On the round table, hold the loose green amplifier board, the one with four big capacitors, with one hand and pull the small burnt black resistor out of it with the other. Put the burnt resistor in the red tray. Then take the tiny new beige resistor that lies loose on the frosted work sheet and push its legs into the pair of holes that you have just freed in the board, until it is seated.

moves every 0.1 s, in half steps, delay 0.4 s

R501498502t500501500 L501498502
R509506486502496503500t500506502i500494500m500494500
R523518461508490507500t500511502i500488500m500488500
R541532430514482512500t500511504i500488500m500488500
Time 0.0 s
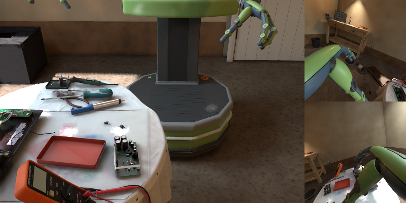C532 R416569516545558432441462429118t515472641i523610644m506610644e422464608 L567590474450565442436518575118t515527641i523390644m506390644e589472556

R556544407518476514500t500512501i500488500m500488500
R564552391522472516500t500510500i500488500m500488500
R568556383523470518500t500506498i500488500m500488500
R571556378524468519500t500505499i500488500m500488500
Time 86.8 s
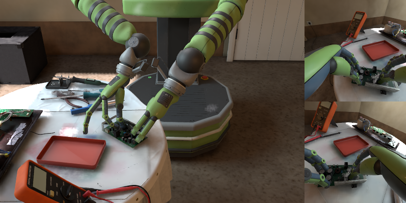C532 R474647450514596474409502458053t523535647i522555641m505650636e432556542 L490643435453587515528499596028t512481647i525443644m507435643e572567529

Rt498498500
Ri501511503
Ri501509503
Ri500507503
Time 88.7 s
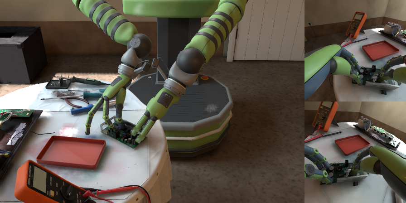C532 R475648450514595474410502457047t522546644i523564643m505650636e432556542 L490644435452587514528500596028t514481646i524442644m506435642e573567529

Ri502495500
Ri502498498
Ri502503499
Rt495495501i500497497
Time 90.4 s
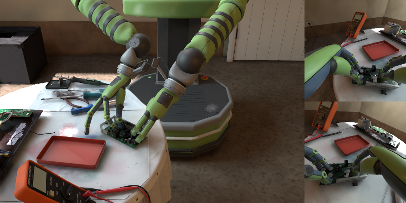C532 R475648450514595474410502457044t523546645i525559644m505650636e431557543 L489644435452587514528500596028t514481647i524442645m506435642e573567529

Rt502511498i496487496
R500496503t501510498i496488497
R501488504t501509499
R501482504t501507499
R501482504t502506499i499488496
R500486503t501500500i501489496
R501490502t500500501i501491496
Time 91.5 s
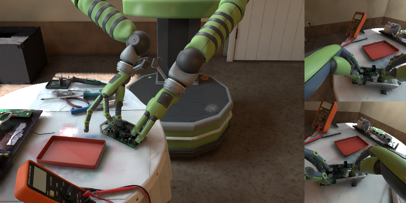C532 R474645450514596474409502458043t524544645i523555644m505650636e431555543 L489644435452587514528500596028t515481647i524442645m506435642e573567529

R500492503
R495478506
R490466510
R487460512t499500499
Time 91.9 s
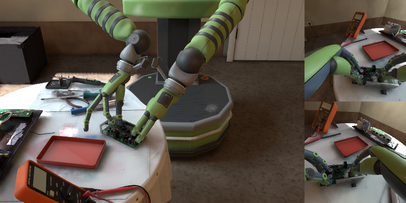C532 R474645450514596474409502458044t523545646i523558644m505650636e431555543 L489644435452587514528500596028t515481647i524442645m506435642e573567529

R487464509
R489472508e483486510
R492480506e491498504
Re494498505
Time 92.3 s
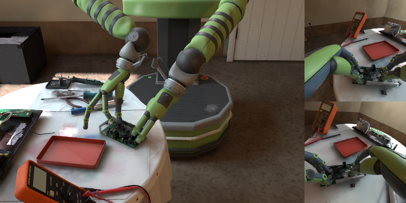C532 R474641451514596474409502458044t523545646i523558644m505650636e429552543 L489644435452587514528500596028t516481647i524442645m506436642e573567529

hold
Lt503473499i496522490m501505499
hold
hold
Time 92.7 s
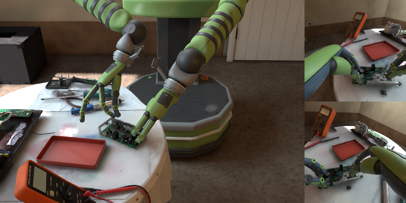C532 R472637452514596474409502458045t523544645i523557644m505650636e426550545 L489644435452587514528500596028t517481647i523442645m506436642e573567529

Ri500508499m499509494
hold
Ri500507500m500508495
Rm500505497
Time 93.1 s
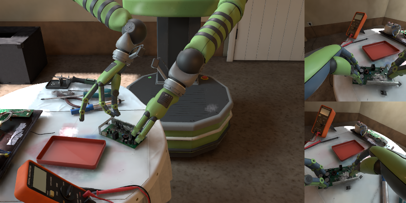C532 R472637452514596474409502458045t523544645i523557644m505650636e426550545 L489644435452587514528500596028t516481647i523442644m507436642e572567529

Rm500504498
Lt502472500m500504499
hold
hold
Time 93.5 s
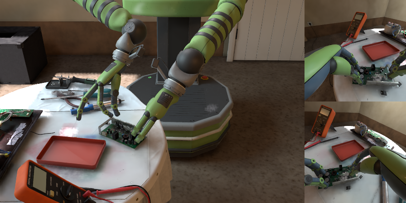C532 R472637452514596474409502458053t522545645i523565644m505661630e426550545 L489644435452587514528500596028t516481647i523442644m507436642e572567529

hold
hold
R513506488504502495500
R523514478504504489500
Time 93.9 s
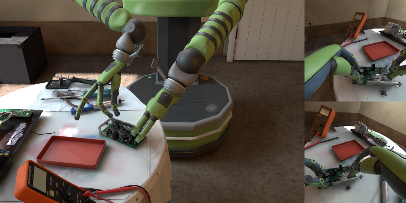C532 R472637452514596474409502458054t522545645i523566644m505663628e426550545 L489644435452587514528500596027t516481648i523442644m507436642e572567529

R529524471506504488500
R525530477504504489500
R517530485 Lt501473498i497521491
R510526493
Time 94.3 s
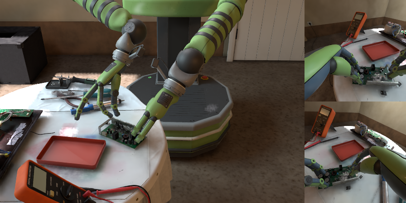C532 R473638451516596475409504458054t522545645i523566644m505663628e428551544 L489644435452587514528500596027t516481648i523442644m507436642e572567529

R504518499
hold
hold
hold
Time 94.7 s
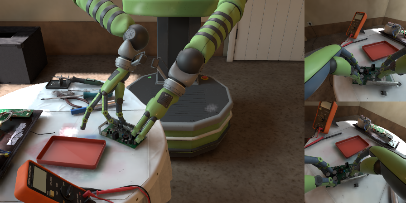C532 R477643448520595478409510460054t522545645i523566644m505663629e432555542 L489644435452587514528500596028t516481648i524442644m507436642e572567529

hold
Ri500498500
hold
hold
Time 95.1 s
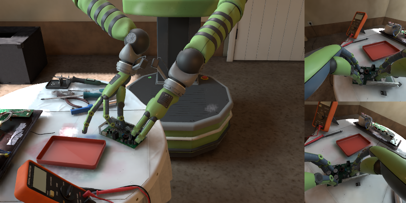C532 R477644447521595477409510460054t522545645i523566644m505663629e433556542 L489644435452587514527500596028t516481647i524442644m507436642e572567529

hold
hold
hold
hold
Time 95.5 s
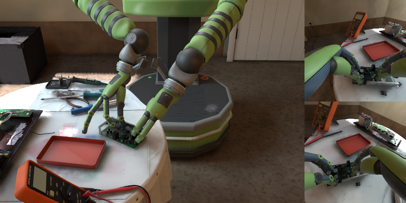C532 R477644447521595477409510460054t522545645i523564644m505663629e433556542 L489644435452587514527500596028t516481647i524442644m507436642e572567529

hold
hold
R500504500
R501510502
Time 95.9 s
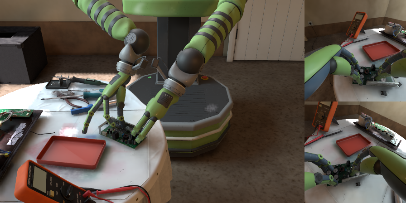C532 R477644447521595477409510460053t522545645i523564644m505663629e433556542 L489644435452587514527500596028t516481647i524442644m507436642e572567529

R501514502e503518500
R501512502
R498508501
Rt500501501
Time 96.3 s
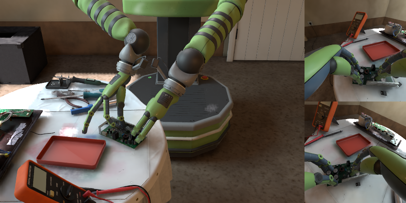C532 R477645447521595477409510460053t522545645i523564644m505663629e433556542 L489644435452587514527500596028t516481647i524442644m507436642e572567529

R497500502
Lt500473499
Rt500499500
R500498503
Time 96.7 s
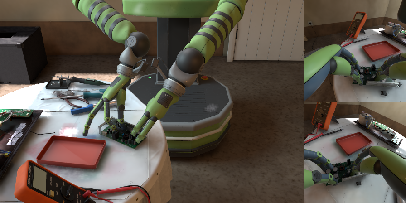C532 R477647448521595477409510460053t522545645i523564644m505663629e433558542 L489644435452587514527500596028t516481647i524442644m507436642e573567529

hold
hold
hold
Ri500495500
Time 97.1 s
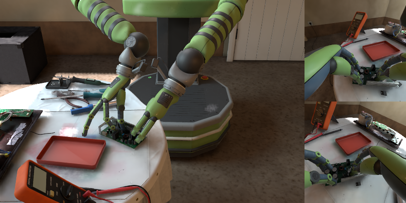C532 R476647448521595477409510460053t522546646i523564644m505663629e433558542 L489644435452587514527500596028t516481647i524442644m507436642e572567529

hold
hold
Ri500499500
hold
hold
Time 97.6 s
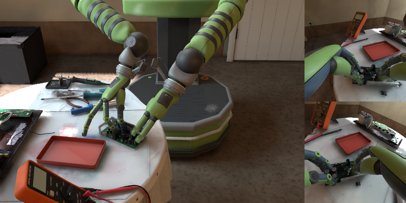C532 R476647448521595477409510460052t522545646i523561644m505663629e432558542 L489644435452587514527500596028t516481647i524442644m507436642e572567529

hold
hold
hold
R500494500 Lt499473499
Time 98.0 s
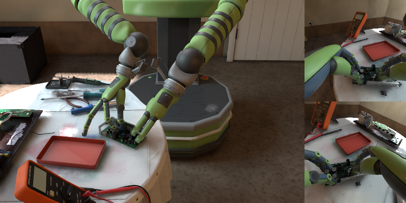C532 R476647448521595477409510460051t522545646i523559644m505663629e432558542 L489644435452587514527500596028t516481647i524442644m507436642e572567529

R500488500
R499478498
R499472498
R499468498
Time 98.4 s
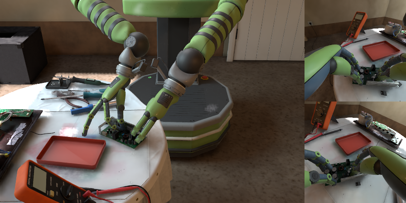C532 R476647448521595477409510460051t522545646i523559644m505663629e432558542 L489644435452587514527500596028t516481647i524442644m507436642e572567529

R500470500
R500478500
hold
hold
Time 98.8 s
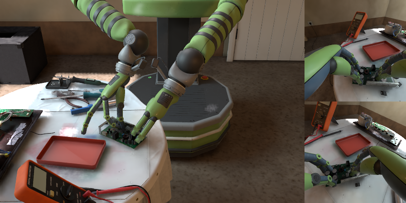C532 R476644448520595477409510460051t522545646i523559644m505663629e432555542 L489644435452587514527500596028t515481647i524442644m507436642e572567529

hold
R483490487
R465486473501502502500
R450484455504502505500
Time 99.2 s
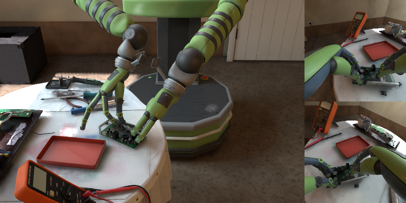C532 R476641447521595477409510460051t522545646i523559644m505663629e431554542 L489644435452587514527500596028t515481647i524442644m507436642e572567529

R444490444504502509500e532510486
R439498438507502512500e549520479
R438502436506502515500
R442504438506502515500
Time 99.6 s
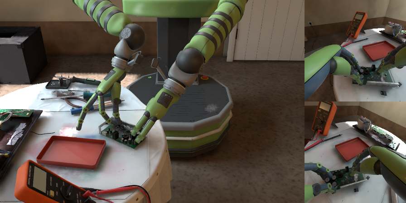C532 R471639444520596478408510461051t522545646i523559644m505663629e432553542 L489644435452587514527500596028t515481647i524442644m507436642e572567529

R450508445503502515500
R461518457504504512500
R473530470502502509500
R485534483
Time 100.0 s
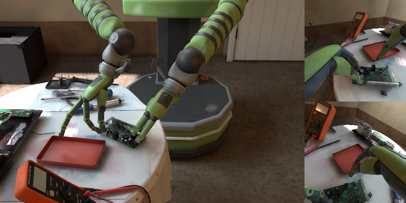C532 R461640433512598482408505462051t522545646i523559644m505663629e441556538 L489644435452587514527500596028t515481647i524442644m507436642e573567529

R494532495
R498522501
hold
hold
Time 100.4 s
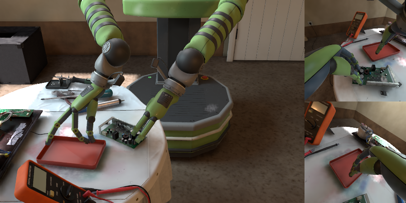C532 R455645427507598484407500463051t522545646i523559644m505663629e452561536 L489644435452587514527500596028t515481647i524442644m507436642e573567529

hold
hold
R501500502
R500502500
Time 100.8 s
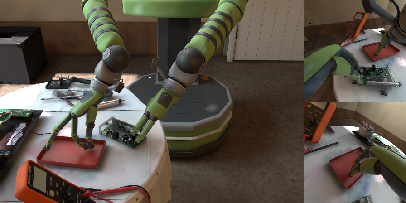C532 R455647427506598483407500463051t522545646i523559644m505663629e453563536 L489644435452587514527500596028t515481647i524442644m507436642e573567529

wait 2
R501500502
Rt500501499
Rt501503499
Rt501506498
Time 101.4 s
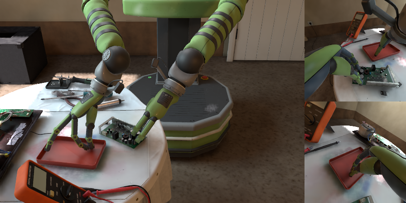C532 R455648426506598483407500463051t522545646i523559644m505663629e453563536 L489644435452587514527500596028t515481647i524442644m507436642e573567529

Rt501508498i500509500
Ri499508499
Rt500503500i498507498
Rt499495502i499506500
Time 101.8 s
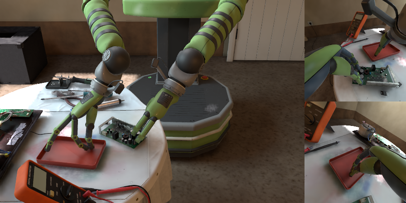C532 R455648426506598483407500463050t523546645i523559644m505663629e454564536 L489644435452587514527500596028t515481647i524442644m507436642e573567529

Rt499493502i501502501
hold
Rt499494501i501498500
Rt499494500
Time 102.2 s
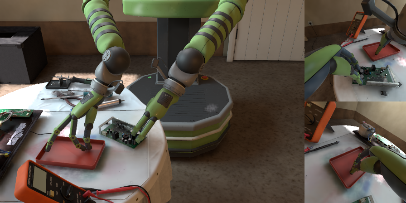C532 R455648426506598483407500463049t523552644i521569643m505663629e454564536 L489644435452587514527500596028t515481647i524442644m507436642e573567529

Rt500496500i500499500
Rt501500500
Rt501505500
Rt501506499
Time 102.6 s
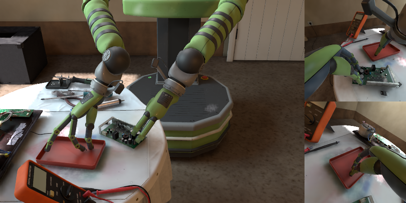C532 R455648426506598483407500463055t522546646i523569644m505663629e454564536 L489644435452587514527500596028t515481647i524442644m507436642e573567529

Rt500507499
Rt500507499
Rt499498500
R501496502t495484502i500499500m500490506
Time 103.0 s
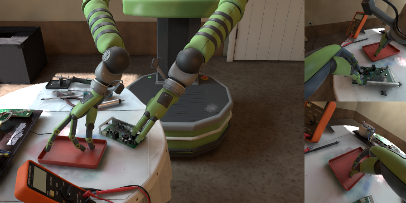C532 R455648426506598483407500463055t523546646i523568644m505663629e454564536 L489644435452587514527500596028t515481647i524442644m507436642e573567529

R500474503t492475502i500493500m501441515
R500446503501498502500i500488500m501437514
R496434505502484503500m501454505e455460506
R495444506502466506500
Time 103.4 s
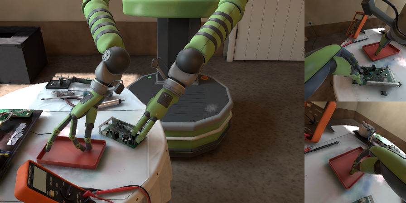C532 R455648426506598483407500463053t522547645i523568644m505661630e454564536 L489644435452587514527500596028t515481647i524442644m507436642e573567529

R489468508502450506500m500492500
R489486508502442506500m500489500
R487496509503438508500m500488500
R488498511503438508500m500488500e439492522
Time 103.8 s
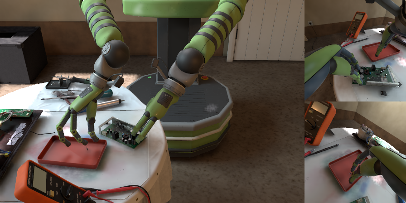C532 R455640427506599484409499459036t515527647i523557644m506600644e447558537 L489644435452587514527500596028t515481647i524442644m507436642e573567529

R488500511503438508500m500488500e443498524
R488500511503438508500m500488500
R490502510503438508500m500488500
R489500508503438508500m500488500
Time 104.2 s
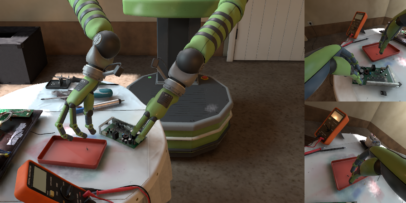C532 R452638428506599489431496428029t515527647i523556644m506586644e435553541 L489644435452587514527500596028t515481647i524442644m507436642e573567529

R487500509502438506500m500488500
R490500510502438506500m500488500
R488500511502440506500i500498500m500499500e473516517
R490500510503442508500t501512499i499492497m500499498e482524513
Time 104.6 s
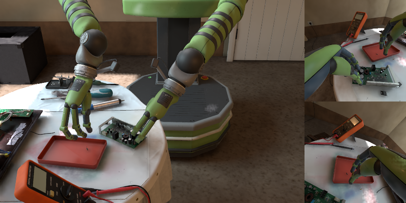C532 R451638430505600492457495410023t515527647i523556644m506572644e427553544 L489644435452587514527500596028t515481647i524442644m507436642e573567529

R489500508503446508500t500500499i501500500m500496500
R493500508502450506500i500502500m500496500
R493500508501456504500m500497501
R495500506502462503500t500497500m500498500
